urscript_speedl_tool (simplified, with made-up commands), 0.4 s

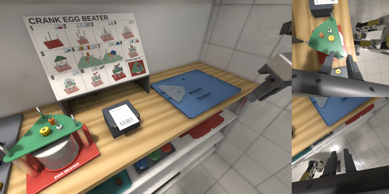R 290 191 256, -7 94 33, 98 0 20, 18. L -330 191 165, 43 90 9, 20 0 -98, 31. Base. Camera 419, 0 60 80, 100 0 0

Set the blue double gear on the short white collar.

right: speedl(in_tool([0.002, -0.001, 0.001, 0.00, 0.00, 0.00]), a=5)
right: rq_move(213)
left: speedl(in_tool([0.000, 0.000, 0.000, 0.00, 0.00, 0.00]), a=5)
left: rq_move(182)
set_base([0.000, 0.000, 0.555])
